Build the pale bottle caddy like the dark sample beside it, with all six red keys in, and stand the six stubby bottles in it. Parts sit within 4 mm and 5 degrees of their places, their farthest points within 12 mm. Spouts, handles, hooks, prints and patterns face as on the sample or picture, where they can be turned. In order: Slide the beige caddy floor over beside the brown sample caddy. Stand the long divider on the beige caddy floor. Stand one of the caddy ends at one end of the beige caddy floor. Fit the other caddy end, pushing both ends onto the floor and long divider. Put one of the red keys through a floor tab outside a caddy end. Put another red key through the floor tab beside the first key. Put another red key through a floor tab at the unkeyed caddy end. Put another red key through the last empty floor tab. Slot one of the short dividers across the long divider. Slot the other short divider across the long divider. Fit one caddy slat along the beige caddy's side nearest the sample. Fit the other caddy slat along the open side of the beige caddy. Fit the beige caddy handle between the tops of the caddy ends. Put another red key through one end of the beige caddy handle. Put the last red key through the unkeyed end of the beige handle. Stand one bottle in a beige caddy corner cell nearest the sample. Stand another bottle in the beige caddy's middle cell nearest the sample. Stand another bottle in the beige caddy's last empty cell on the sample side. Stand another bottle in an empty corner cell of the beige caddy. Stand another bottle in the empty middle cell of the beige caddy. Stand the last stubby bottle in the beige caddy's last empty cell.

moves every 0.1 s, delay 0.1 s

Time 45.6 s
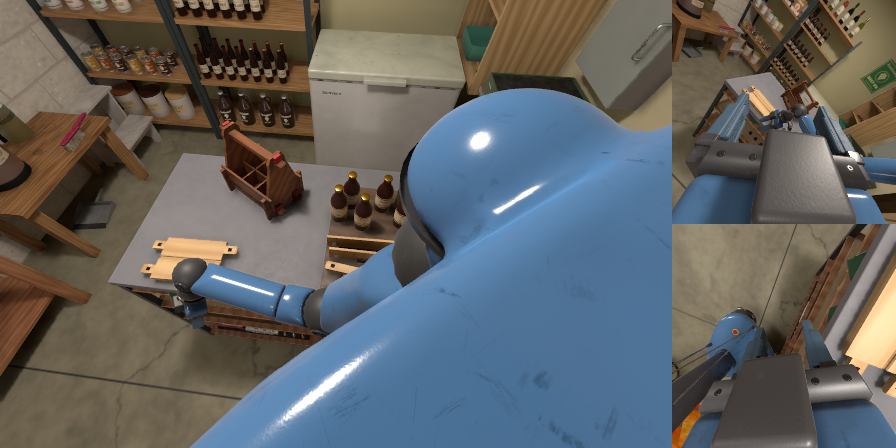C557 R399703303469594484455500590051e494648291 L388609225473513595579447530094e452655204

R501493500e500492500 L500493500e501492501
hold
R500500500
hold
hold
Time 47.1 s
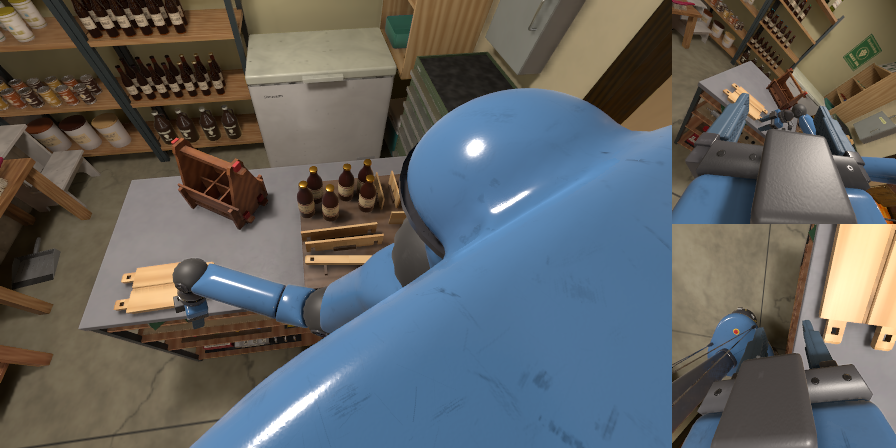C557 R399704303469594484455500590051e494647293 L388609225473513595579447530094e455654205

B502531432
B502528439
B502524448
B501519459
B500513471
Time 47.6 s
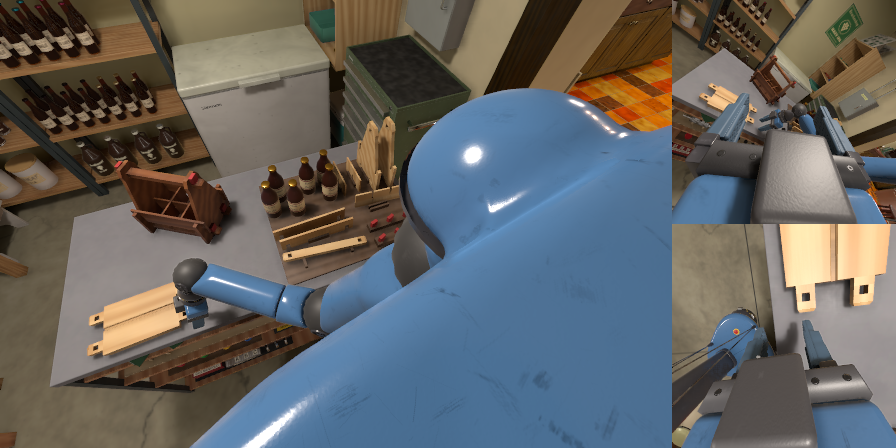C557 R399704303470594484455500590051e494647292 L388609225473513595579447530094e454654205

B500507485
hold
hold
hold
hold
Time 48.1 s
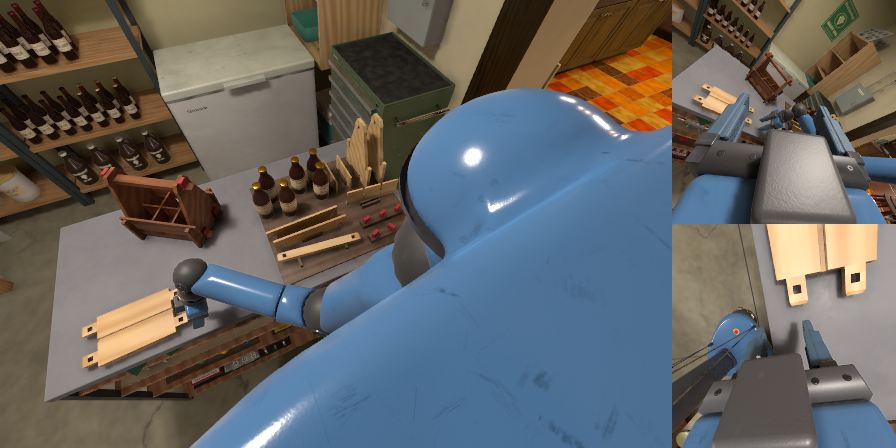C557 R399704303469594484455500590051e494647291 L387609224473513595579447530094e452654204

hold
R498500500
R492503501
R485506502
R479508503
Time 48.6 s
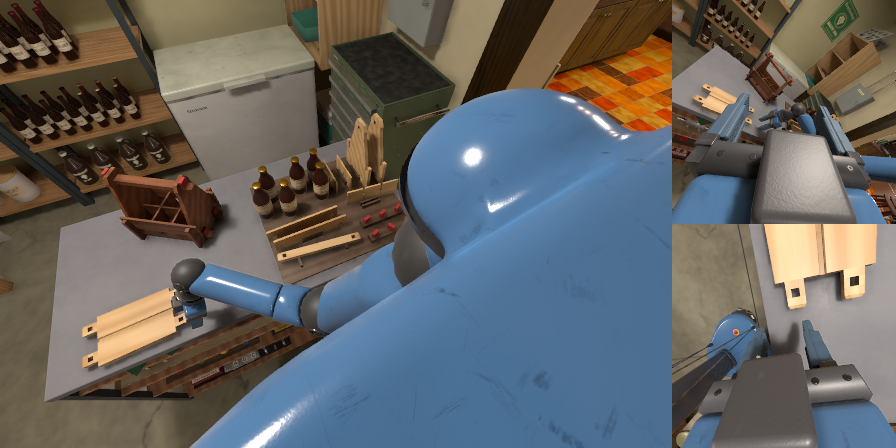C557 R396705303470594484455500590051e492646292 L388609224473513595579447530094e453654205

R477509504
R480507503
R486504502
R493502501
hold
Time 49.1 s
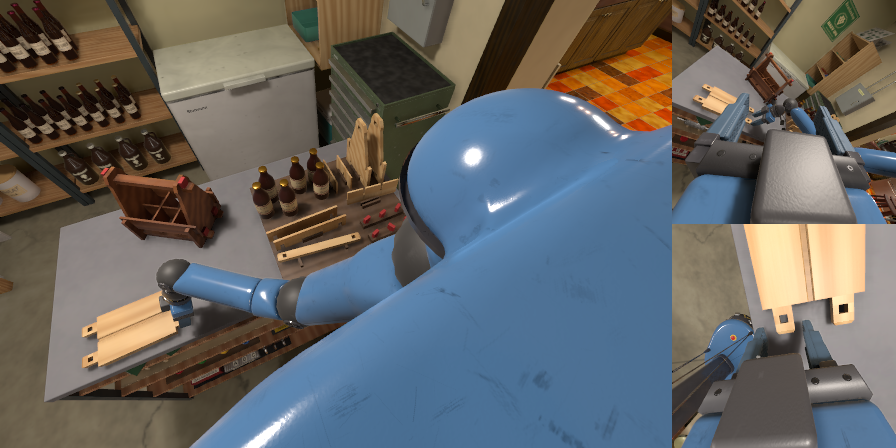C557 R387709304470594484455501589051e481640294 L388609224473513595579447530094e453654204

hold
hold
hold
hold
R497509499
R495518498
